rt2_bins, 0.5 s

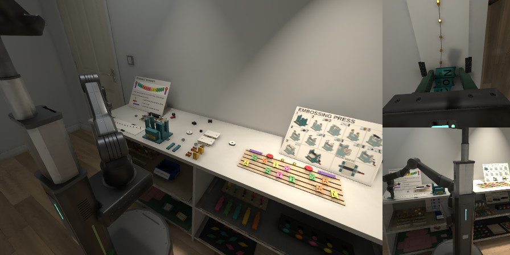R 430 611 17, 0 0 -100, -100 1 0, 57. Base. Camera -315 -644 654, 75 45 -49, 52 -86 1

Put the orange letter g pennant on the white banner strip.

0 129 125 145 128 128 128 123 128 128 128
